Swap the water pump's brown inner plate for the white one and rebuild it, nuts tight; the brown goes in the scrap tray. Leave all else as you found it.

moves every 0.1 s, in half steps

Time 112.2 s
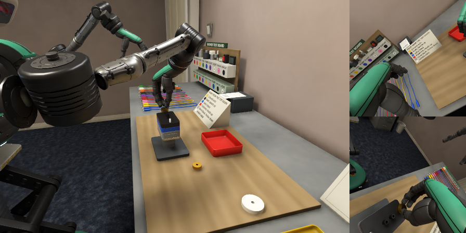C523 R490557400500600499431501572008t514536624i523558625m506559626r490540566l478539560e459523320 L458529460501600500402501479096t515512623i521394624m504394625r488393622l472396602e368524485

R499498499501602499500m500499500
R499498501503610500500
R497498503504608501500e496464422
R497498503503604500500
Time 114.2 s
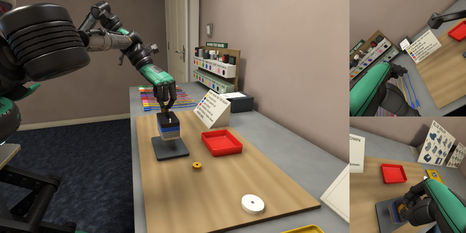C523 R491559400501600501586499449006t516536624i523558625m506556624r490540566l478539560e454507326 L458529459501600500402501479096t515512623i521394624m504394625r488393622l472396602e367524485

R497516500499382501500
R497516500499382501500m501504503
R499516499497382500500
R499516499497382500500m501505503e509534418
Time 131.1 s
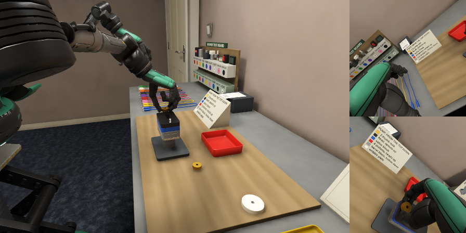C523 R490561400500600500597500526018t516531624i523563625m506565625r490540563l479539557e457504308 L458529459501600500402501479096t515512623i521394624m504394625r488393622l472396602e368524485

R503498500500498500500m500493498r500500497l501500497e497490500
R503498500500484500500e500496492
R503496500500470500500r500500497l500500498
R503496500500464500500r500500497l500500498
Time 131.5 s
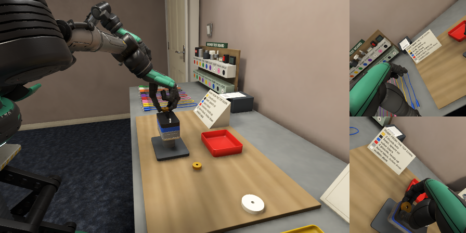C523 R490561400500600500594500533017t516531624i523562624m507564625r491540561l480539555e457504306 L458529459501600500402501479096t515512623i521394624m504394625r488393622l472396602e368525485

R503494500500462500500m499493497l500500498
R503494500500460500500
R503492500501464499500r499501499l500501499
R503494500501478499500
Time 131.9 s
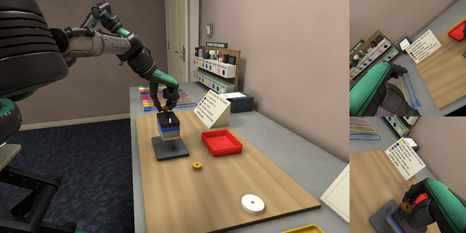C523 R490561400499600500582501557017t516531624i523562624m506564625r491540558l479539553e458507301 L458529459501600500402501479096t515512623i521394624m504394625r488393622l472396602e368525485

hold
R503496500500498500500r500501499l500501499
hold
hold
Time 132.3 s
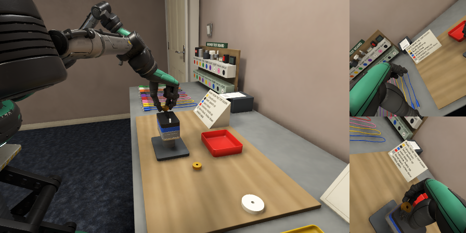C523 R489560400500600500578500563017t516531624i523562624m506564625r490541557l478541552e458507300 L458529459501600500402501479096t515512623i521394624m504394625r488393622l472396602e368525485

R503490500t499515496r500502499l500501499
R503484500
R499476504500502500500e496486504
R489478512500504500500e495482511
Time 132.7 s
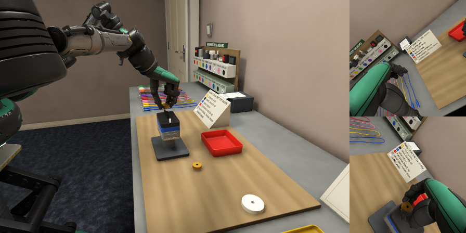C523 R490558401500600500578500563017t516532624i523562624m506565625r490542556l478542551e457506301 L458529459501600500402501479096t515512623i521394624m504394625r488393622l472396602e368525485

R471496525500508500500e496488524
R459522538500512500500e498496540
R450548547500516500500e499502554
R449562548500518500500
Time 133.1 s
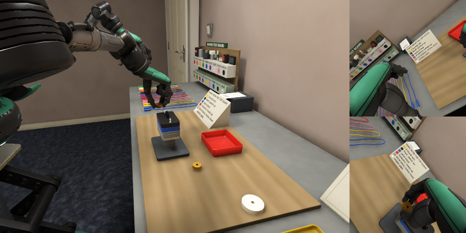C523 R482561408500600500583500556017t515532624i523562624m506565625r490543556l478542551e457504308 L458529459501600500402501479096t515512623i521394624m504394625r488393622l472396602e368524485

R452574545500518500500
R457576542501518499500
R463580534501518499500
R470578526500516500500e493528551
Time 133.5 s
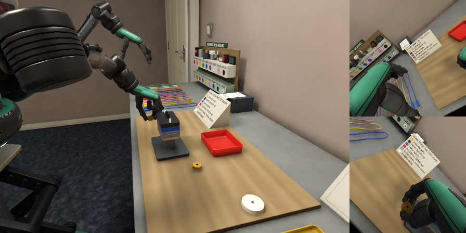C523 R473577416500600500590500544017t515532624i523562624m506565625r490543556l478542551e456510321 L458529459501600500402501479096t515512623i521394624m504394625r488393622l472396602e368525485

R482564516500512500500
R492548509500508500500
R497536500
R500526500
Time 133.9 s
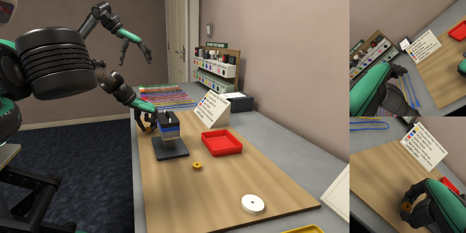C523 R471589419500600500592500538017t515532624i523562624m506565625r490543556l478542551e456515327 L458529459501600500402501479096t515512623i521394624m504394625r488393622l472396602e368524485

hold
R499504499
hold
hold
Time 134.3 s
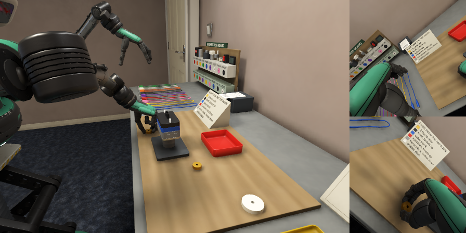C523 R471590419500600500592500538017t515532624i523563624m506565625r490543556l478542551e456516327 L458529459501600500402501479096t515512623i521394624m504394625r488393622l472396602e368524485

R500500500t499510497i500496499m500494498
R500502500t500503499i500499500m500498499
R500500500t500499500i500501500m500501500
R500498500t500499500i500501500m500501500
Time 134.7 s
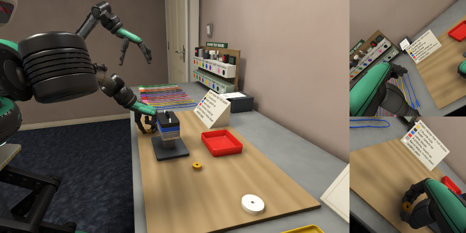C523 R471591419500600500592500538018t515532624i524563625m506566625r490543556l478542551e456516327 L458529459501600500402501479096t515512623i521394624m504394625r488393622l472396602e368524485

R500484500t500498500i500502500m500501500
R500472500t500498500i500503500m500502500
R499476499t500492500i500506500m500506500r500499501l500499501
Rt500492500i500506500r500497503
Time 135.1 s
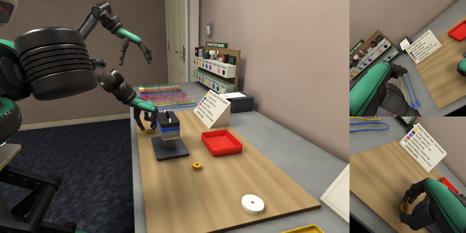C523 R470587419500600500592500538028t515526624i524568625m506571625r490542556l478541551e456515327 L458529459501600500402501479096t515512623i521394624m504394625r488393622l472396602e368524485

R500496500m500503500r500498506l501498505
Rt500497500r500499504
Ri500501500m501500500r500500503l501498504
Rr500500502l500499504
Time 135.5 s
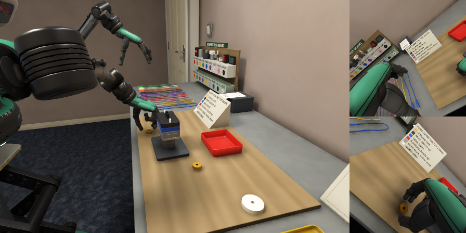C523 R471586419500600500592500538035t515522624i524571625m506572625r490540562l479539556e456514326 L458529459501600500402501479096t515512623i521394624m504394625r488393622l472396602e368524485

R500490500501502501500r500500502l500500504
R501472499503502500500r500500502e498482493
R504450493504502501500r500500502e499472483
R508428486507502504500r500500502e502468469
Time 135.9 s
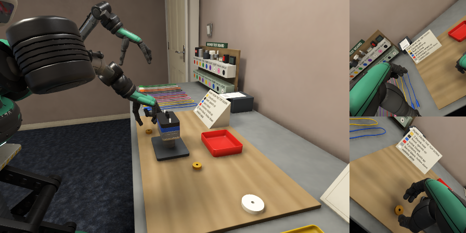C523 R471579418499600502593500537035t515522624i524571625m507572625r490540564l479539559e456511325 L458529459501600500402501479096t515512623i521394624m504394625r488393622l472396602e368524485

R516416477510502504500r500500502e504468455
R524412465510502504500e504468446
R531418455509502503500e504474438
R541424445509502503500e502476428
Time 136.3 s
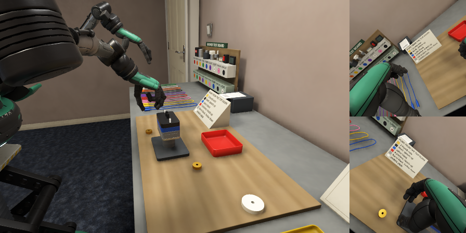C523 R477562411497600509593499536035t515522624i524571625m507572625r490540566l479539560e456505313 L459529459501600500402501479096t515512623i521394624m504394625r488393622l472396602e368525485

R548436438510502504500
R552452431509502505500
R556472429509502505500
R553498432507502504500
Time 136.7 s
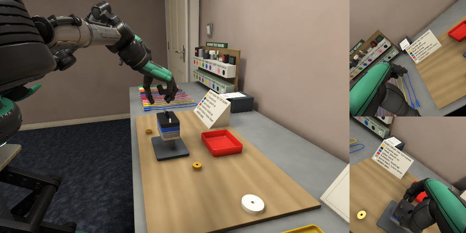C523 R488553397494598516594500534035t515522624i524571625m507572625r490540566l479539560e457504297 L458529459501600500402501479096t515512623i521394624m504394625r488393622l472396602e368525485

R541520448507502501500
R523534470504502501500e499516469
R510532487504502501500
hold
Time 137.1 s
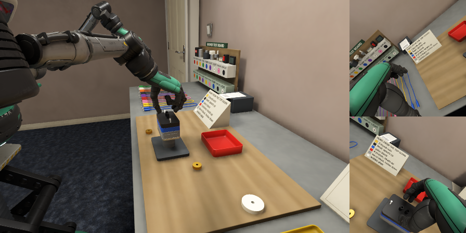C523 R492558391493598520594500533035t515522624i524571625m507572625r490540566l479539560e456508289 L459529459501600500402501479096t515512623i521394624m504394625r488393622l472396602e368524485

R500504497500500500500
hold
hold
Rt500499500i500503501
Rt500492502i500511503m500505501r500499505l500499501
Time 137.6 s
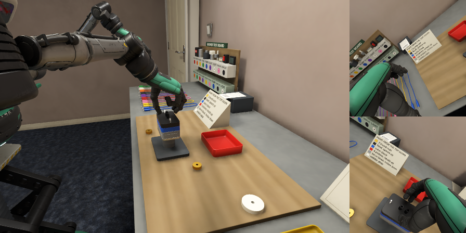C523 R492559391493598520594500533037t515521624i524573625m507573625r490540566l479539560e456508288 L458529459501600500402501479096t515512623i521394624m504394625r488393622l472396602e368524485

Rt500480502i499522502m499516502r499501525l501497513
Rt500472500i498525500m498527501r496527550l499509538
Rt500474497i497523497m498528499r496561549l494542547
Ri498513497m498519498r498561530l491563530
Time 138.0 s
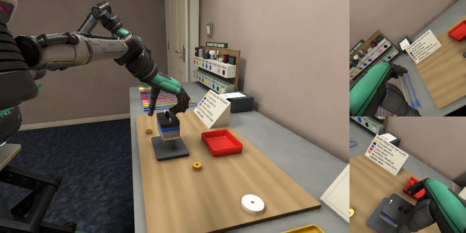C523 R492559391493598520594500533095t515492624i521602625m505601626r486578622l476560606e456508288 L458529459501600500402501479096t515512623i521394624m504394625r488393622l472396602e368524485

Rt500493498r501538507l494552507
Rr501516498l499527494
Rr500508499l501511495
R500506500t500505501i500495501m500494500r500497499l501500500
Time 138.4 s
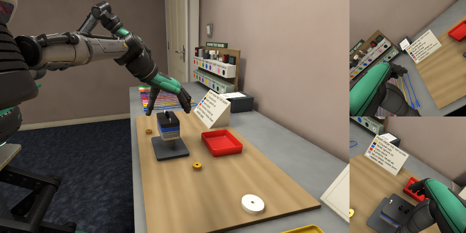C523 R492559391493598520594500533096t515488623i521605624m504606625r487606622l472602603e456508288 L458529459501600500402501479096t515512623i521394624m504394625r488393622l472396602e368524485

R500516500t500511501i500490501m500489500r500489500l500494503
R499526501t500508501i500493501m500488500l500496502
R499528501t500506500i500495500m500495500r500496500l500497501
R500530500t500502500i500499500r500499500
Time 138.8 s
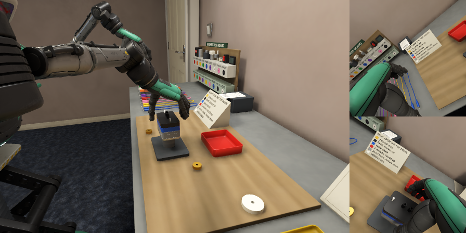C523 R492564391493598519594500533083t515498624i521596626m504595625r488594622l473594607e457511289 L458529459501600500402501479096t515512623i521394624m504394625r488393622l472396602e368524485

R500528500t500508501i500496500m500499500
R500528500t500501500i500501500m500499500
R500528500t500507501i500497501m500498500l499503499
R500530500t500498500i500499500e501506501
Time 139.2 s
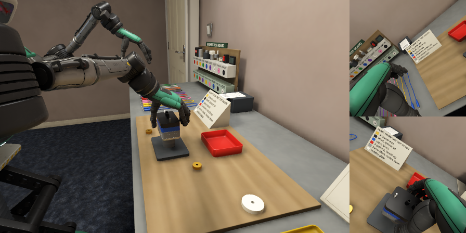C523 R492570391493598520594500533076t515503625i521594626m504594625r488594622l473593608e458513289 L458529459501600500402501479096t515512623i521394624m504394625r488393622l472396602e368524485

R500528500
R500520500
R499510499
hold
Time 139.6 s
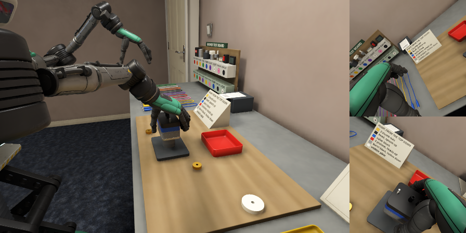C523 R492574391493598520594500533078t515500625i521593626m504593625r488594622l472595607e458515289 L458529459501600500402501479096t515512623i521394624m504394625r488393622l472396602e368524485

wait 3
Rt500501500i500498500m500497500r500498500l500498501
Rt500506500i500493500m500492500r500493500l500492502
Rt500510500i500489500m500488500r500489500l500489502
Rt500509500i500489500m500488500r500489500l500489501
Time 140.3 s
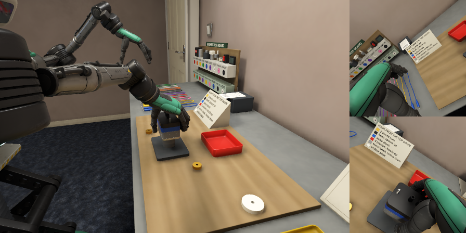C523 R492574391493598520594500533066t515505625i521587626m504586625r488588622l473587609e458515289 L458529459501600500402501479096t515512623i521394624m504394625r488393622l472396602e368524485

Rt500509500i500489500m500489500r500488500l500495500
R500500500t500509500i500495500m500495500r500495500l500496500
Rt500502500i500499500m500499500r500495500l500496500
Rt501514499i500494499m500497499
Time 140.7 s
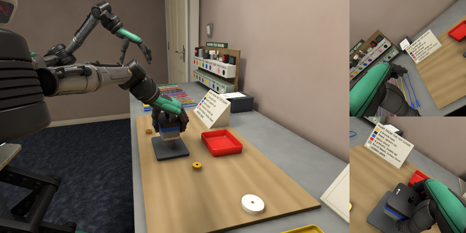C523 R492574391493598520594500533055t515510625i521580626m504579626r488578622l473581609e458515289 L458529459501600500402501479096t515512623i521394624m504394625r488393622l472396602e368524485

Rt502525496i500488498m500494498
Rt502528495i500486498m500493498r500496499
R500498500t502529494i500483497m500490498r500495499l500499500
R500492500t501529494m500489498l500496500
R500482500
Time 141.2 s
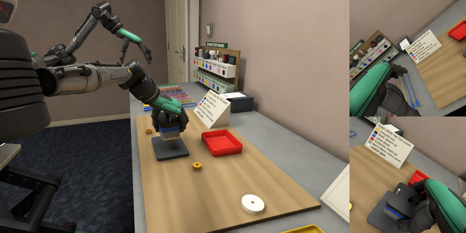C523 R492574391493598519594500533052t516512625i521580625m504579625r487577622l472577609e458515289 L459529459501600500402500479096t515512623i521394624m504394625r488393622l472396602e368524485

R500468500
R499458499
R497458500
R497460500
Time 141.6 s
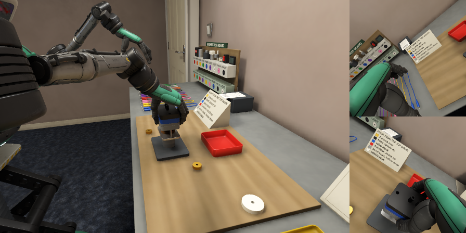C523 R492567391493598520594500533052t516512625i521580625m504578625r487577622l472575609e457512289 L459529459501600500402501479096t515512623i521394624m504394625r488393622l472396602e368524485

R499474499
hold
hold
hold
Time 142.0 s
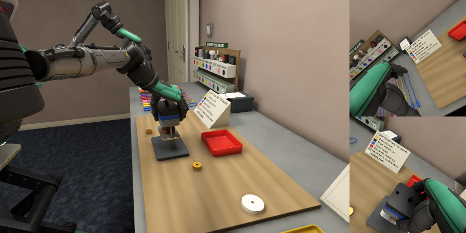C523 R492564391493598520594500533052t516512625i521580625m504578625r487577622l472575609e457511289 L459529459501600500402500479096t515512623i521394624m504394625r488393622l472396602e368524485

R497484500
R497470500e496482502
R497458500
R499456499
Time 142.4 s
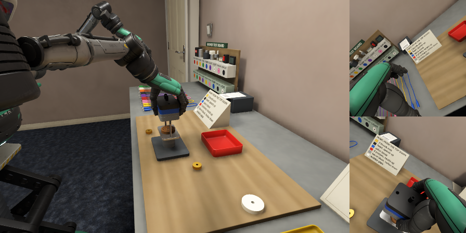C523 R492559391493598520594500533052t516512625i521579625m504578625r487577622l472575609e457509289 L459529459501600500402501479096t515512623i521394624m504394625r488393622l472396602e367524485

R498458493t500530494l501499500
R499460483
R499468460
R497476436
